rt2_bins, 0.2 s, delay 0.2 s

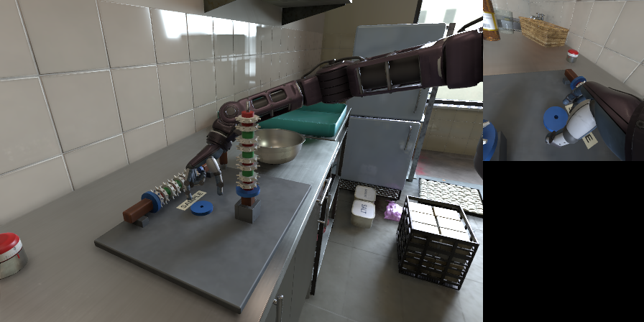R 584 -65 54, -29 35 -89, 77 64 0, 40, tips 13 3 105, 13 75 106, 6 37 62, -8 33 55, -18 33 50. Base. Camera 284 401 372, 37 -84 -40, -92 -40 -1

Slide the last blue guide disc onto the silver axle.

0 129 129 126 128 128 128 130 128 129 128 128 127 128 128 128 128 128 128 128 128 128 128 128 128 128
